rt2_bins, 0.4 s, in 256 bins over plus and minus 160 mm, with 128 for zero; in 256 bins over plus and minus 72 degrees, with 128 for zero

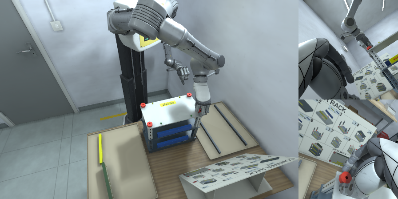R 644 -194 275, 0 0 -100, 71 -70 -1, 21, tips 15 31 134, 26 70 135, 7 68 135, -11 44 71. L 370 81 163, 75 -52 -42, -34 24 -91, 19, tips 12 -8 134, 22 -42 120, 5 -43 116, -11 -41 115. Base. Camera 825 -733 871, -50 50 -71, 72 70 -2

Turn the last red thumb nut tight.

0 128 128 128 128 128 128 248 129 144 123 127 120 126 127 121 125 128 128 124 128 128 128 128 128 128 209 128 128 128 128 128 128 128 128 128 128 128 128 128 128 128
